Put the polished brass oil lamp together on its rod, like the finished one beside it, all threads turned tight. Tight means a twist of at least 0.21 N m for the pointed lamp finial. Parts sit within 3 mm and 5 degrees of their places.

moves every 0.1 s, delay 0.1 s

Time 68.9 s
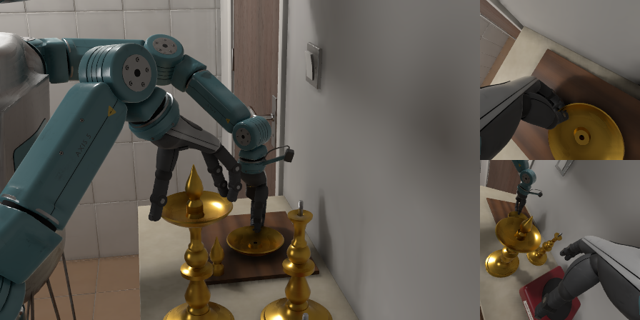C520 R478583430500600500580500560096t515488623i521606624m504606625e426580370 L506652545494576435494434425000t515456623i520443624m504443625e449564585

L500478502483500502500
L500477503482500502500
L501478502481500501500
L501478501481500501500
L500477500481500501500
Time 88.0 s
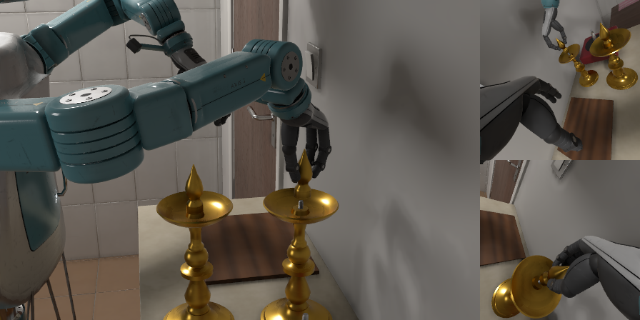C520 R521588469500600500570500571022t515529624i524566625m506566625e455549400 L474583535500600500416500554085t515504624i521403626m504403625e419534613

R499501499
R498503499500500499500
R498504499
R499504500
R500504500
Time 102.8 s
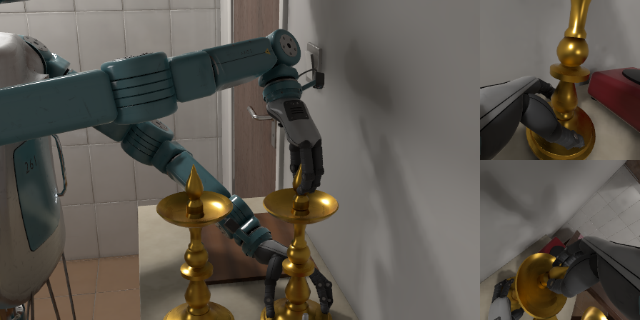C520 R521593469500600499528499404023t516528624i524566625m507566625e460547443 L521655469507566425400509498083t519501625i521404626m506402625e444602551

R500500500501461500500t500499500m500501500
R500500499500452500500t500498500i500501500m500502500
R500500500500450501500t499498500i500502500m500502500e495493447
R500500500500450501500t499495500i500505500m500505500
R499500500500450500500t499495500i500505500
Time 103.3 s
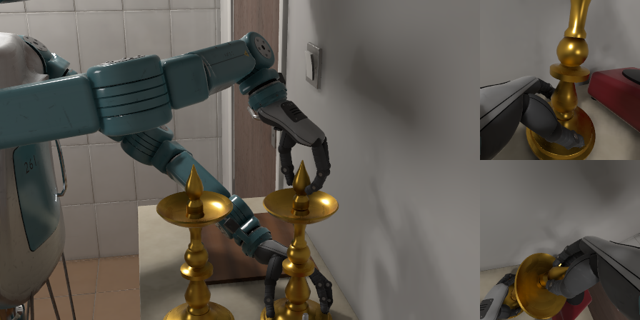C520 R520593469500600499590500456030t516524624i524569625m507570626e459544417 L521655469507566425400509498083t519501625i521404626m506402625e444602551

R499500499501450500500e489506455
R500501499501449501500i500502500
R501500499500449501500
R501501499500450500500
R501501499501451500500
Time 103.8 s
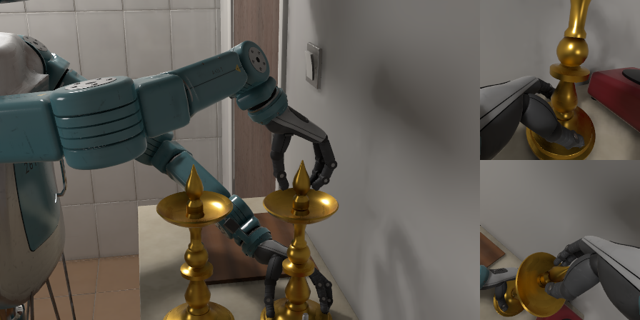C520 R520592469500600499593500536037t516521624i524573625m507573626e455549400 L521655469507566426400509498083t519501625i521404626m506402625e444602551

R501501499500451500500
R502500499500452500500
R501501499500452500500
R501501500500454500500e512506532
R501501500500457500500
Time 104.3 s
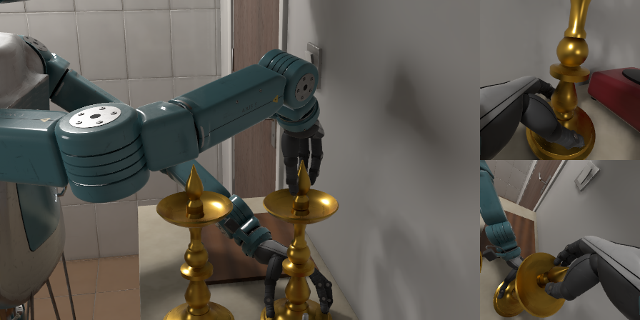C520 R520593468500600500525500597037t516521624i524573625m507573626e458556407 L521655469507566426400509498083t519501625i521404626m506402625e444602551

R501500500500463499500
R500501500500478500500
R501500500499492500500
R501500499
hold
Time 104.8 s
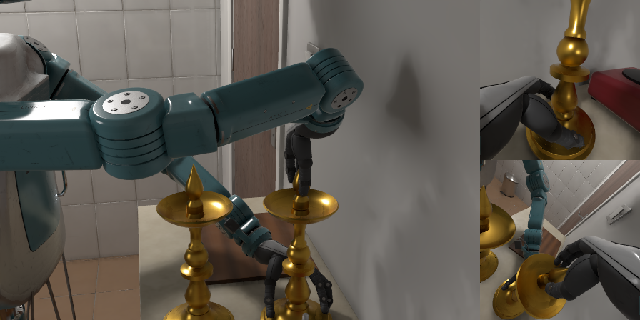C520 R520592469500600500490500600037t516521624i524573625m507573626e461555420 L521655469507566426400509498083t519501625i521404626m506402625e444602551

Rt500501500m500499499
R501501499500502500500t500506500i500494500m500493499
R500501499500504500500t500512500i500489500m500488500
R500501500500506500500i500488500
R501501499500508500500t500502499i499501499m500501499
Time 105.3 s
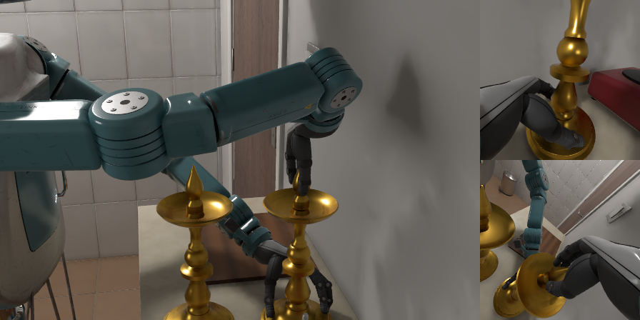C520 R520592469500600500495500600024t515527625i524565626m507566627e461556417 L521655469507566426400509498083t519501625i521404626m506402625e444602551

R501502499500520500500t501509497i499501499m499497497
R501502499500535500500t502517494i498497498m499493496e487500458
R500500500500545500500t501511497i499496499m500494498
R500500501501548500500t501511497i499494499m500493498
R501500501501548499500t501512496i499493498m500492497e490484479
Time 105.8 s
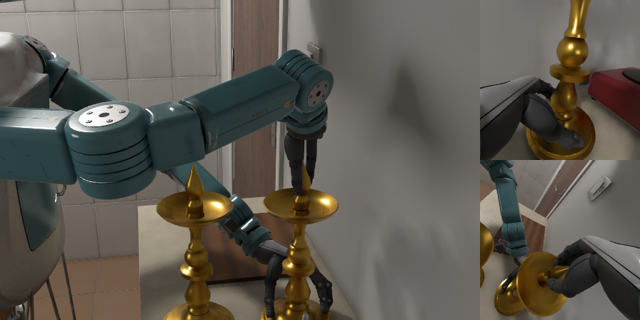C520 R520593468500600499554501584023t516529624i523567625m506568625e456554401 L521655469507566425400509498083t519501625i521404626m505402625e444602551

R500500501501547500500t501515496i499492498m499491497
R501500501501547500500i499493498e500487503
R501500500501550500500t502517495i499491498m500489496
R501500500500554500500
R502500500500556500500
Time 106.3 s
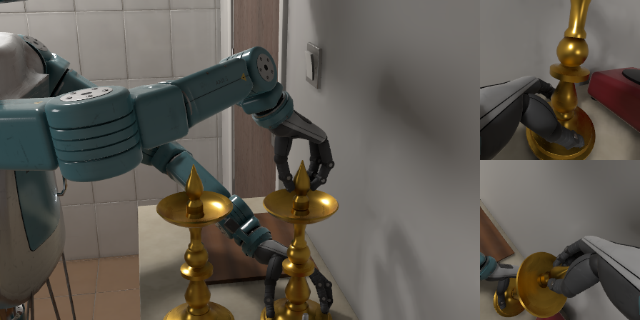C520 R520593469500600500598500522022t516530624i524566625m506567625e456547404 L521655469507566425400509498083t519501625i521404626m506402625e444602551

R502500500501557500500
R502500500501557500500e510492549
R502500499500557500500
R501500499499554500500
R501500499499549500500
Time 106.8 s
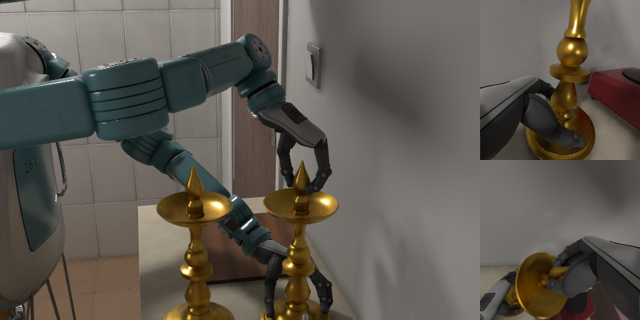C520 R521593469500600500570500428022t516529624i524565625m507566625e461545430 L521655469507566425400509498083t519501625i521404626m506402625e444602551

R501500499500543500500
R501500499500528500500
R500500499
Rt500513497i499495499m499492498
hold
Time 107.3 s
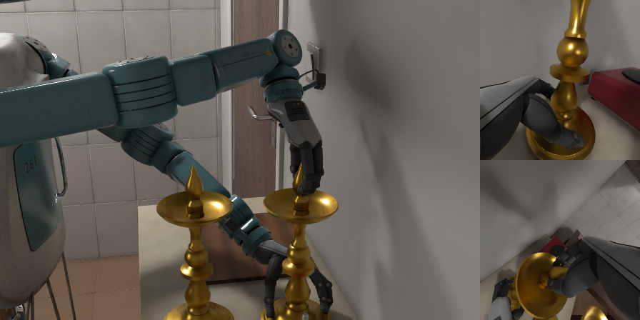C520 R521593469500600500526500403022t516529624i524565625m507566625e460548444 L521655469507566425400509498083t519502625i521404626m506402625e444602551

Rt500516495i499493498m499491497
Rt500509498i500496499m500495498
R500500500500497500500t500501500i500499500m500500499
R500500500500488500500t500499500i500501500m500501500
R501500500500471500500t500499500i500502500m500502500
R500500499500458500500t500498500i500502500m500502500
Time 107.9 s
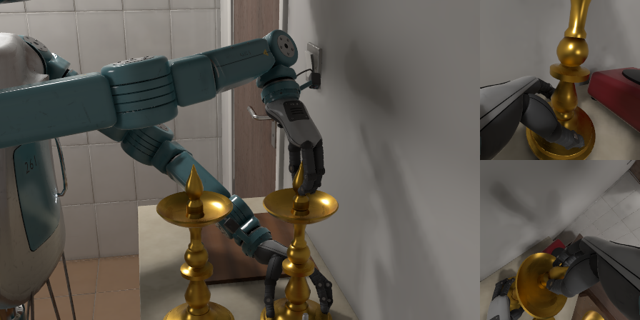C520 R521593469500600500551500414027t516526624i524567625m506568625e461547437 L521655469507566425400509498083t519501625i521404626m506402625e444602551

R500500499500452500500t500498500i500503500m500503500e498492446
R499500500500451500500t499494500i500505500m500504500
R499500500500450500500
R500501500500449501500e490504453
R500501499501449501500m500501500
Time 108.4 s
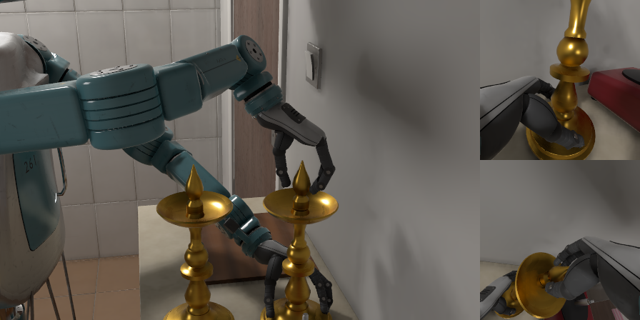C520 R520593469500600499598499478037t516521624i524572625m506572625e458546411 L521655469507566425400509498083t519501625i521404626m506402625e444602551

R500500500501450500500i500501500m500501500
R500500499501450500500e490510471
R501500499500450500500
R502500499500451500500
R502500499500451500500
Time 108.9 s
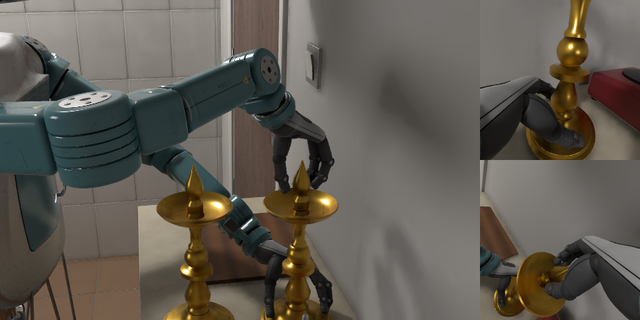C520 R520593469500600499578500563038t515520624i524573625m506573625e454552399 L521655469507566426400509498083t519501625i521404626m506402625e444602551

R502500499500451500500
R501501499500452500500
R501501500500455500500
R501501500500457500500
R500501500500467500500
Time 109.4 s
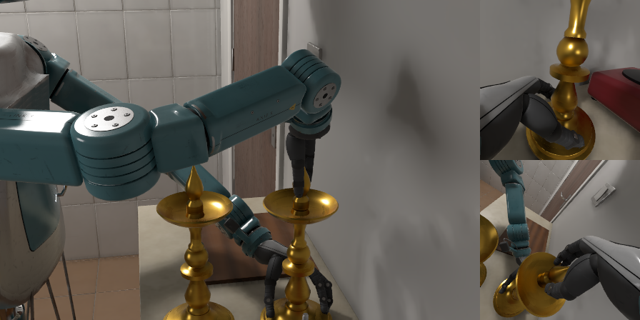C520 R520593468500600501499499600038t515520624i524573625m506573625e460557413 L521655469507566426400509498083t519501625i521404626m506402625e444602551

R500501500499483500500
R501500499
hold
hold
R501501500500503500500t500503500i500497500m500497500
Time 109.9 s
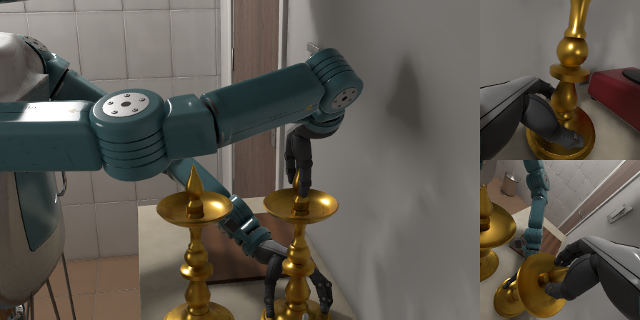C520 R520593468500600500491500600038t515520624i524573625m506573625e461556420 L521655469507566426400509498083t519501625i521404626m506402625e444602551

R501500500500505500500t500509500i500492500m500492500
R501500500500507500500t500512500i500488500m500488500
R501501500500511500500t500503500i499499500m500499500
R501501500500525500500t500507498i499498499m500497498e491499466
R500501499500540500500t502515495i499496498m500495497
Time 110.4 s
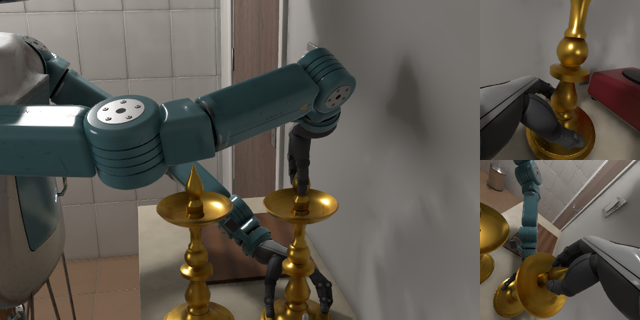C520 R520593468500600499520501598025t515528624i524567625m507567625e459557411 L521655469507566425400509498083t519501625i521404626m506402625e444602551

R499500500501547500500i499494498
R499500501501548499500t502514496i499492498m499493498
R500500502501548500500t503516495i499491497m499491497
R500500502501548500500
R501500502501549500500t503518495i498489498m500490497e502492507
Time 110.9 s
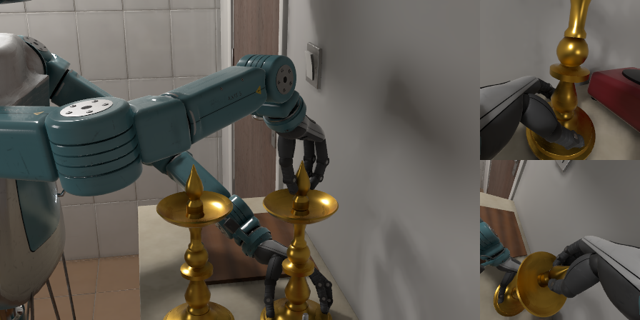C520 R520593469500600500588500548022t514529624i524566625m506567625e454551399 L521655469507566426400509498083t519502625i521404626m506402625e444602551

R501500502500552500500i498490498
R501500502500556500500
R502500501500557500500
R502500501500557500500e512488549
R502500501499558500500
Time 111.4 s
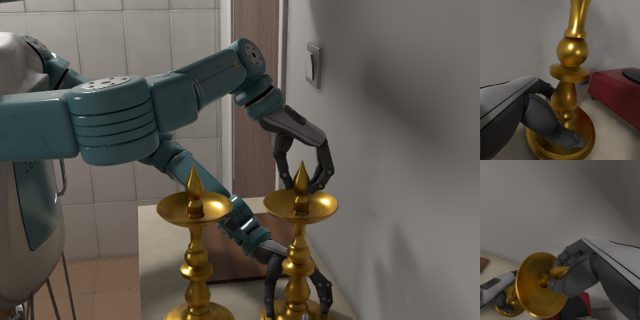C520 R520593469500600501593501463022t514529624i524566625m506566625e459547414 L521655469507566426400509498083t519501625i521404626m506402625e444602551

R502500501499557500500
R502500500499552500500
R502500500499547500500
R501500500499537500500t504519494
R501500500499520501500
